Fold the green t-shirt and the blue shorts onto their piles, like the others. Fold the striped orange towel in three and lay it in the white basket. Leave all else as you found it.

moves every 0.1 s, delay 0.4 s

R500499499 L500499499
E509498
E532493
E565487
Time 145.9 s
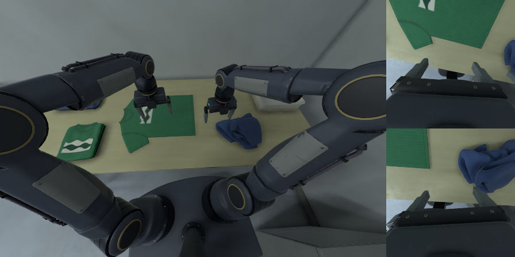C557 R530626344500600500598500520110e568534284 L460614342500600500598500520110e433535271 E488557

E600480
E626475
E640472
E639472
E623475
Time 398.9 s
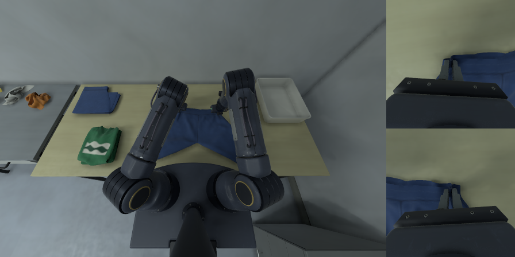C563 R544702390496593538599500511008e541578331 L479702396509592537597500476009e483585327 E500562

hold
Re510503502
hold
Re508504502
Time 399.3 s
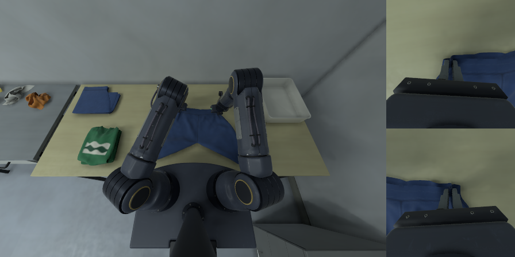C563 R544702390496593538599500511008e545578331 L479702396509592537597500476009e483585327 E500562

hold
Re508503501
hold
Re509504502
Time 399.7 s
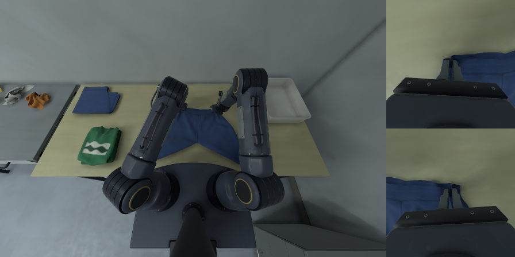C563 R544702390496593538599500511008e548578331 L479702396509592537597500476009e483585327 E500562

hold
R499502499e509504502
Re511504501
hold
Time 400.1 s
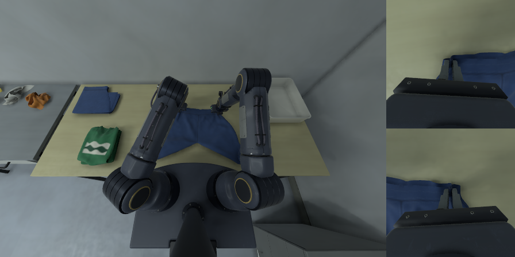C563 R544701390496593538599500511008e551578331 L479701396509592537597500476009e483585327 E500562

R500496498501500500500e502498499 L501497497500500500500
R500488497502501499500e493489496 L501489497502500501500
R500476494504501497495e483478490 L500476495504500501500
R499465491505501496500e477470485 L499465492505499502500
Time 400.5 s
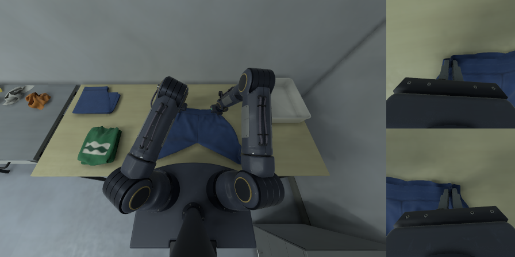C563 R544702390496593538599500511008e554578332 L479702396509592537597500476009e483585327 E500562

R499460489504501497500e478467481 L499460489504499502500
R499460489504501497500e481468479 L500460489504499502500
R499461489504500497500e486470477 L499461489504499501500
R499462489503500497500e489472476 L498461489504500501500
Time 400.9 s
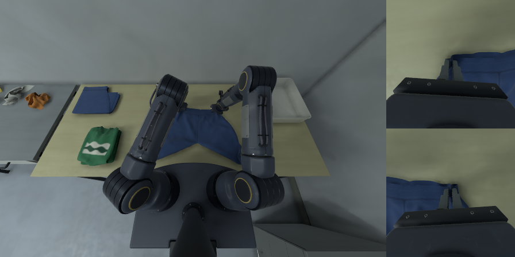C563 R544695388499591541599497510008e548570327 L479695394508591540597503476008e483576323 E500562

R499460488503501498500e492471474 L498460488504500501500
R498461486504500499500e495472472 L499461487504500500500
R497461486504500499500 L499462486504500500500
R497462485504500499500 L497462485504500500500
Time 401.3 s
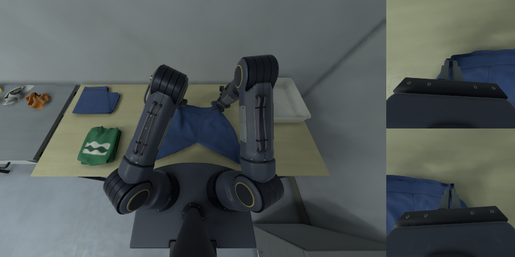C563 R544679384503589546599492509004e541556317 L479679390505589546597506478008e483563314 E500562

R498462485503500500500 L497462485503500500500
R498463485503500500500 L497462485503500500500e506480468
R498463485503500499500 L498463485503500500500
R497463484503500499500 L497463485503500500500
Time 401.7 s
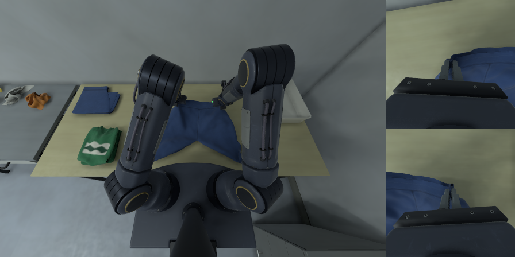C563 R543662379504586551599490508004e539544304 L478662385505586551597508478008e482550303 E500562

R497461484503500500500 L496462484503500500500
R497462485503500500500 L497462484503499500500
R497462485503500499500e518486465 L497462485503499500500
R497462486503500499500e522489466 L497462486503500500500
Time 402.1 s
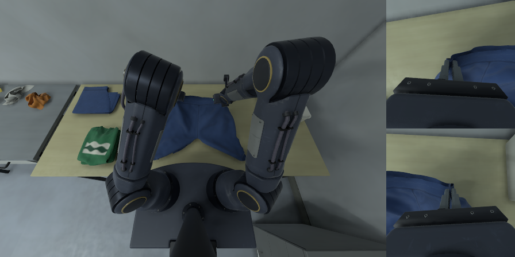C563 R542647373505583555599490507004e543535290 L477647379505583555597508478008e482542289 E500562

R497462487503500499500e526492468 L496462487503500500500
R496461487503500500500 L496462487503500500500
R496460487503500500500 L496460487503500500500e495492468
R496461487503500499500 L496460487503500500500
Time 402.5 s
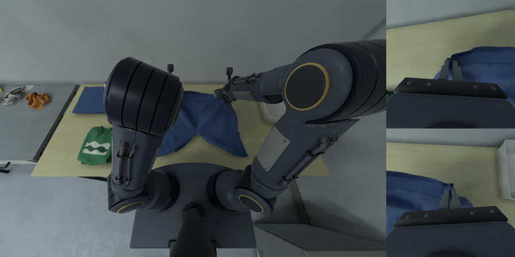C563 R541631367505581559599489507004e551529275 L476631373505581559597509479008e483536274 E500562

R496462488 L496461489e493495472
R496461489501501500500 L496462489501500500500e491496474
R496460489502500500500 L496461489502500500500
R496460488 L496461488
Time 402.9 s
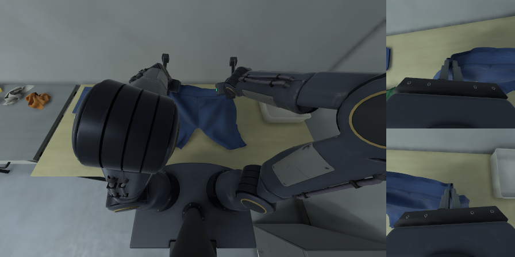C563 R539615362505578562599489507004e563528262 L474615368506578562597510479008e482533260 E500562

R496461488502500499500 L496461488502500500500
R495460489 L495460489
R495461490502500500500 L495461490502500500500
R495461491502500500500 L495461491
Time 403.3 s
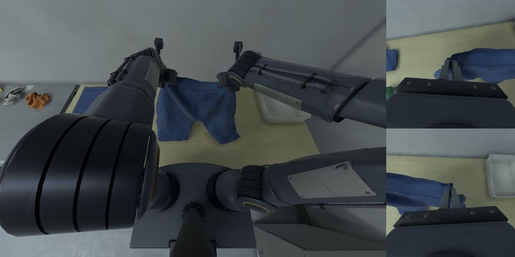C563 R538598358505577564599488506004e575530256 L473599363506577564597510479008e479532250 E500562

R495466492 L496466492e501502490
R496473493 L496473494501500500500e502501493
R498485496501500499500 L497485496
R499494498
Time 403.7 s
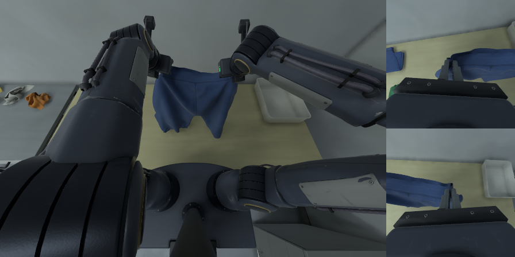C563 R536582353505575566599488506004e582532253 L471582359506575566597510479008e477532242 E500562

hold
hold
hold
E500493
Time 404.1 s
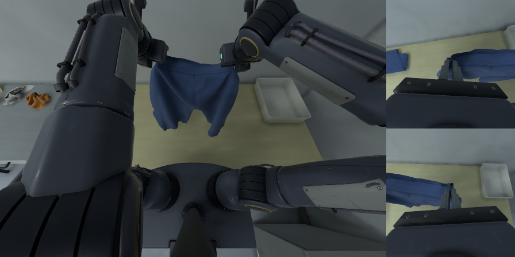C563 R535573352505574567599487506004e583533253 L470573357506575566597511479008e477532241 E500562

E500479
E500469
E500472
hold
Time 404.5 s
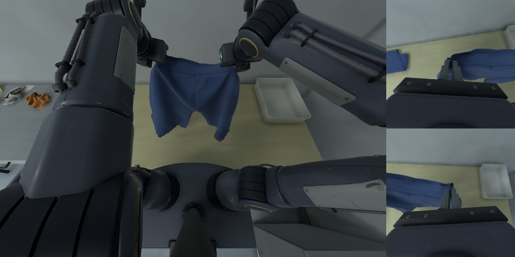C562 R535573351506574567599487506004e583533253 L470573357506575566597511479008e477532241 E500562

hold
hold
hold
hold
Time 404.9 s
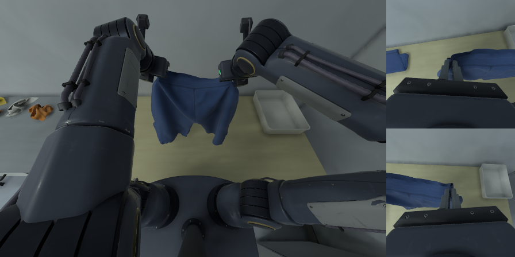C556 R535575350506574567599487506004e583535251 L470575355506575566597511479008e477534239 E500556

hold
hold
hold
hold
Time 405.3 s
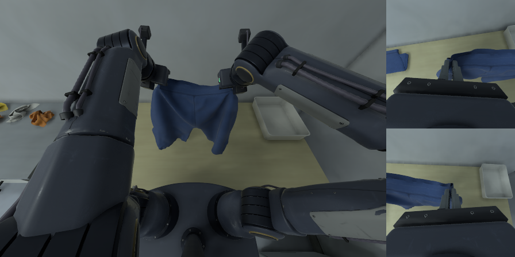C555 R535575350506574567599487506004e583535251 L470575355506575566597511479008e477535239 E500555

hold
hold
hold
hold
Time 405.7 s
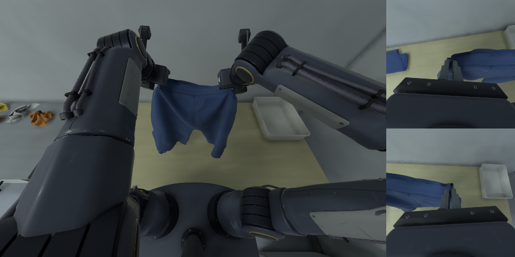C555 R535575350506574567599487506004e583535251 L470575355506575566597511479008e477535239 E500555

hold
hold
hold
hold
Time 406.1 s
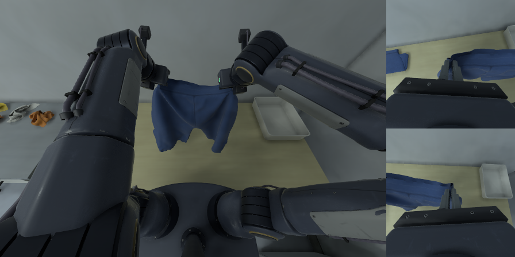C555 R535575350506574567599487506004e583535251 L470575355506575566597511479008e477535239 E500555

hold
hold
hold
hold
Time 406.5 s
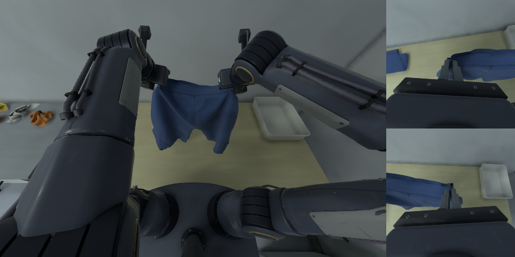C555 R535575350506574567599487506004e583535251 L470575355506575566597511479008e477535239 E500555

hold
hold
hold
hold
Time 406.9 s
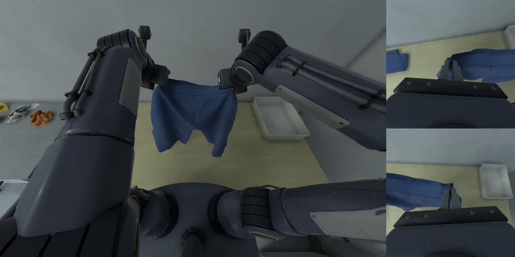C555 R535575350506574567599487506004e583535251 L470576355506575566597511479008e477535239 E500555

hold
hold
hold
hold
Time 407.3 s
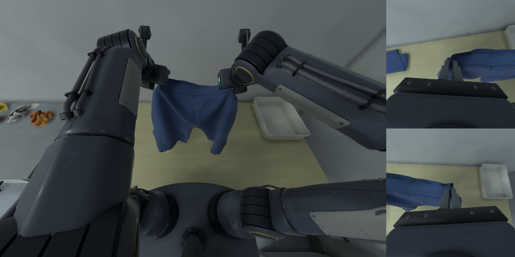C555 R535575350506574567599487506004e583535251 L470576355506575566597511479008e477535239 E500555

hold
hold
hold
hold
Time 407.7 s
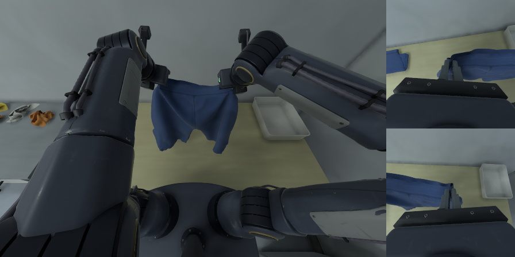C555 R535575350506574567599487506004e583535251 L470576355506575566597511479008e477535239 E500555

hold
hold
hold
hold
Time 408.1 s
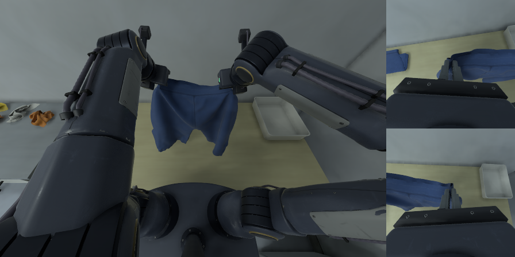C555 R535575350506574567599487506004e583535251 L470576355506575566597511479008e477535239 E500555

hold
hold
hold
hold
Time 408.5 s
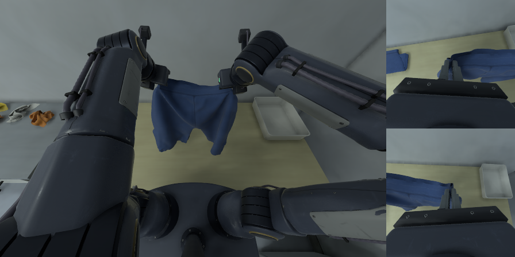C555 R535575350506574567599487506004e583535251 L470576355506575566597511479008e477535239 E500555

hold
hold
hold
hold
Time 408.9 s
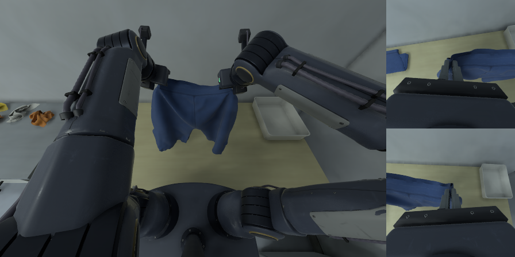C555 R535575350506574567599487506004e583535251 L470576355506575566597511479008e477535239 E500555

hold
hold
hold
hold
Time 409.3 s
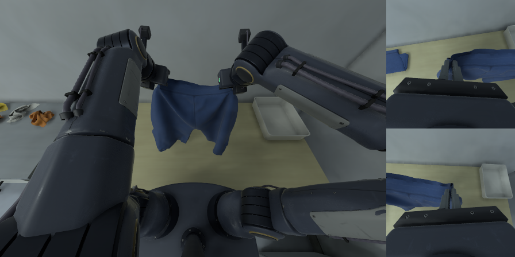C555 R535575350506574567599487506004e583535251 L470576355506575566597511479008e477535239 E500555

hold
hold
hold
hold
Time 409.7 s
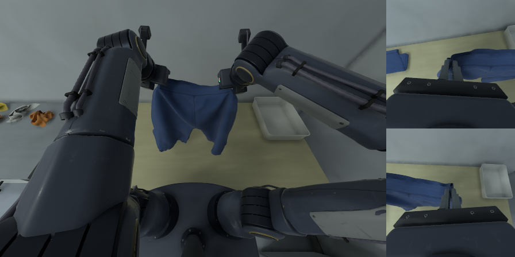C555 R535575350506574567599487506004e583535251 L470576355506575566597511479008e477535239 E500555

R499499495498500500500 L500499493499499500500
R499500490496499500500 L500500486497498500500e498501492
R500500484494498500500 L500500479494498500500
R500501480492498500500 L499501473492498500500
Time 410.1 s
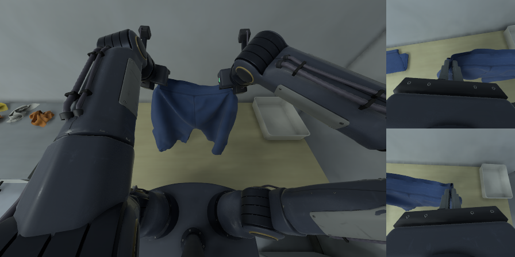C555 R535575350506574567599487506004e583535251 L470576355506575566597511479008e477535239 E500555

R500501478491498500500 L499501471491497501500e500503488
R499502477490497500500 L499502470490497501500
R499502476490497500500 L499502470490497500500
R499502476490497500500 L499503470490497500500
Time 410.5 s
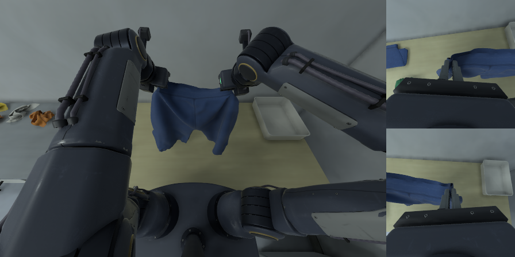C555 R535576344504580560599488509004e585536251 L470576348504579561598509481008e477535235 E500555

R500502475490497501500 L499503470490497500500
R500503474490498500500 L500503470490498501500
R500504473491499500500 L500504471491499501500
R500504474493500500500 L499504472492500500500
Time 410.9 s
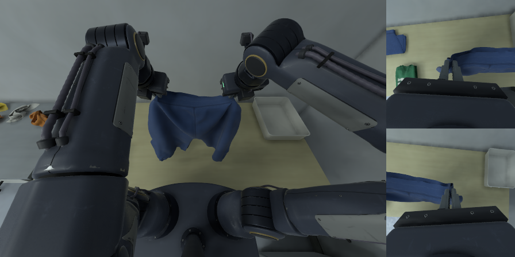C555 R535577335501587549598490515004e587537250 L469577336501587549599507485008e477537230 E500555

R500505473493500500500 L499505472492500500500
R499506472493500499500e510506502 L499506472493500500500
R499506472492500500500 L499507472493500500500
R499506473493500500500 L500506474493500500500e508507491
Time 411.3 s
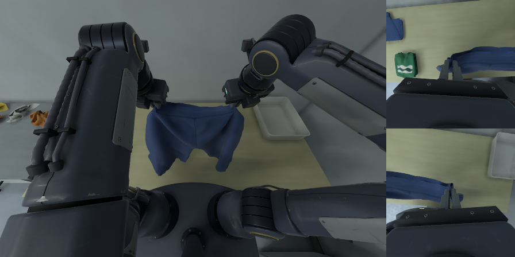C555 R535579324500593538598493517004e591539249 L470579324500593538599506485008e478538225 E500555

R499505478494500500500 L500505479494500500500e509506494
R500504483496500500500 L499504485495500500500e505504496
R499502491497500500500 L499502492
hold
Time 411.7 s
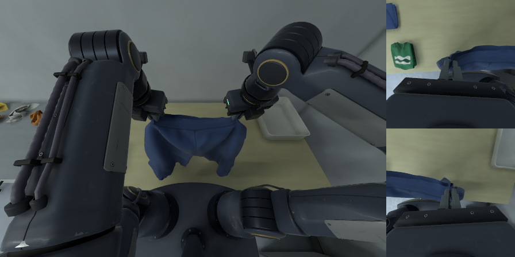C555 R535581313500596528598495518004e595542249 L470582313500596528599504485008e478541220 E500555

hold
hold
hold
hold
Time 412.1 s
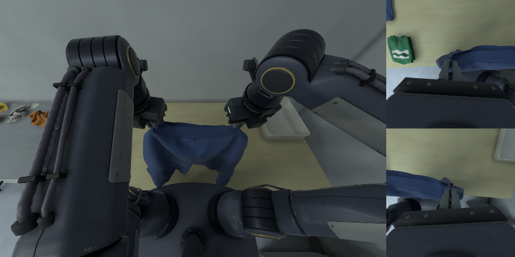C555 R535583309500597524598496518004e596542249 L470583309500597524599504485008e480542219 E500555

hold
R498499500
hold
hold
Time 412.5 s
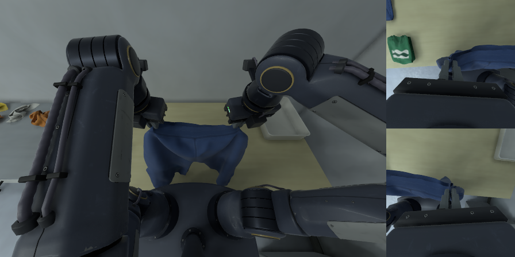C555 R535583309500597524598496518004e596542249 L470583309500597524599504485008e480542219 E500555

hold
R500505506501499500500 L499505506
R499511515 L499512515501500500500e495493509
R499520524501500500500 L499521525e494490516
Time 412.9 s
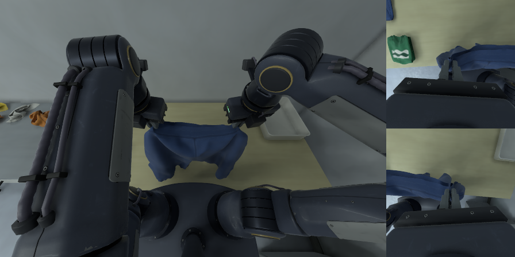C555 R535583309500597524598496518004e596542249 L470583309500597524599504485008e480542219 E500555

R499526530 L499527530502500500500e492488522
R499531533502500500500 L499531532e494489526
R499531532 L499531532502500500500
R499531530502500500500 L499530531
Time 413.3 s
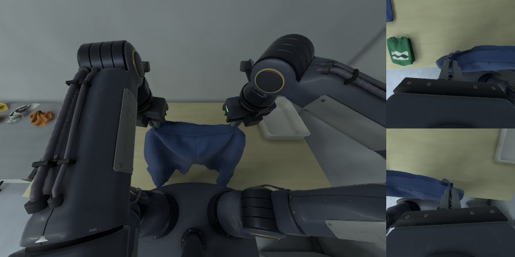C555 R535587315500597525598496518004e593541250 L470587314500597525599504485008e478540223 E500555

R500531531502500500500 L499531531502500500500
R500531531503500500500 L499531531503500500500
R499532531504500500500 L499532531504500500500
R499532530504500500500 L499532530504500499500
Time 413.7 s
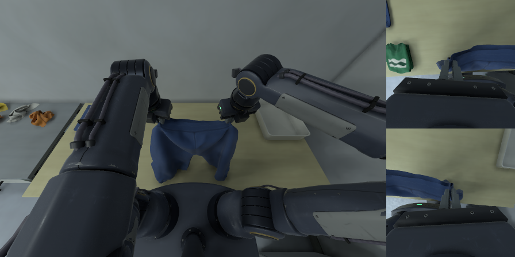C555 R535601328500596527598495518004e582535251 L470601328500596526599504485008e477535235 E500555

R499532529503500500500 L499532529504500500500
R500533529503500500500 L499533529504500500500e509504537
R500533529503499500500 L500533529503500500500e509506538
R500534529503499500500 L500533529503500500500e506508540
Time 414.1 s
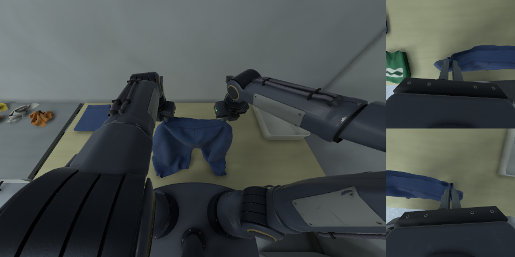C555 R535614341500595531598494518004e567531258 L470614341500595530599505485008e479534249 E500555

R499534529503500500500 L500533529503500500500e504510540
R499533528503500500500 L499533528503500500500e503511540
R499533528503500500500 L499533528503500500500e502513541
R499533528503500500500 L500533528503501500500e501515540
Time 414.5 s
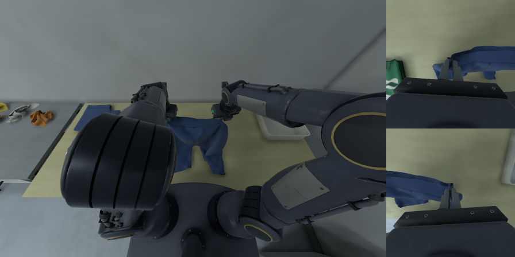C555 R535629354500594534598493518004e553531270 L470629353500594534599506486008e483537266 E500555

R499534528503500500500 L500534529503501499500e500518540
R499534529503500501500 L500534530503500499500e498520540
R499533529503499500500 L499534529503500500500e497521539
R499533529503499500500 L500534529503500500500e496523538
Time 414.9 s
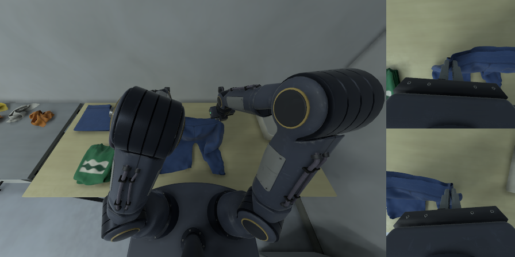C556 R535643366501593537598492517004e545536286 L470643365499593537599506486008e484542282 E500555

R499533529503500500500 L500533529503500500500e496525536
R499533529503500500500 L500533529503500500500e496527534
R499533529503500500500 L500533529503500500500e495529533
R499532528 L499533529503500500500e495530531
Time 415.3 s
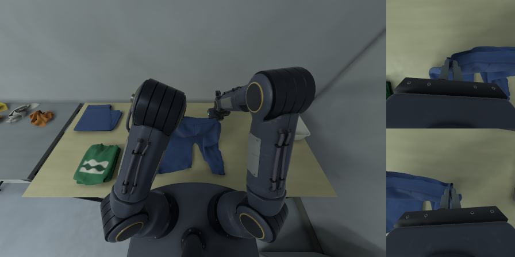C556 R535657378500591540598492518004e541546301 L470658378500592540599506486008e483551298 E500555

R500532528503500500500 L499533529503500500500e496533530
R500533528503500500500 L500532528503501500500e496535528
R500533529503500500500 L500532528
R499532529503500500500 L500532529503500500500
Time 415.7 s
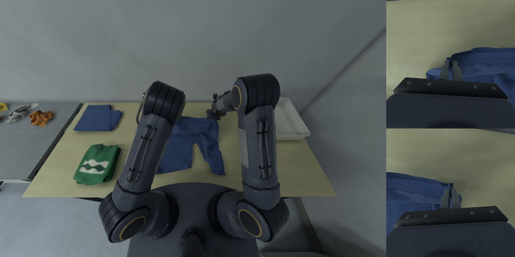C556 R535672391500590543598491517004e539558315 L470672390500590543599507486008e482563311 E500555

R499532529503499500500 L500533529503500500500
R500532529503499500500 L500533529503500500500
R500532528503500500500 L500532528503500500500
R500526522 L500526523
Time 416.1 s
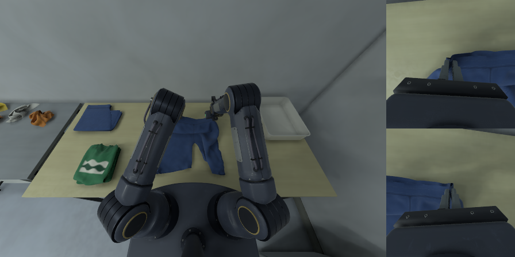C556 R535686403500588547598491516004e538574325 L470686403500589546599508486008e481578322 E500555

R500518516 L500518516502500499500
R500508509 L500509508
R500502502501500500500 L500503502501500500500
R499499499
